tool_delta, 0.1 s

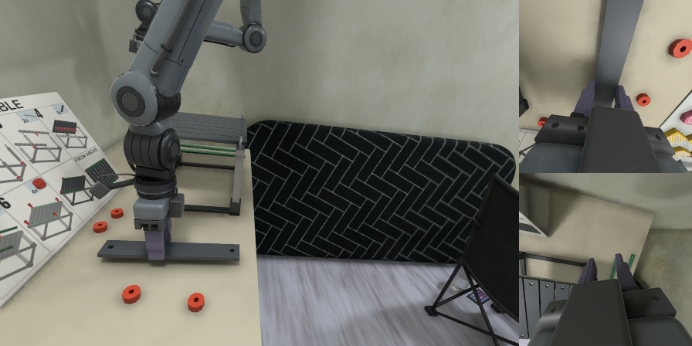R -422 79 907, -22 98 0, -43 -10 90, 36. L -162 345 371, 0 100 0, 9 0 -100, 39. Base. Camera 381, 5 40 91, 99 -12 0

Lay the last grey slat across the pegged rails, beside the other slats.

R500500500 L500482463500500500490
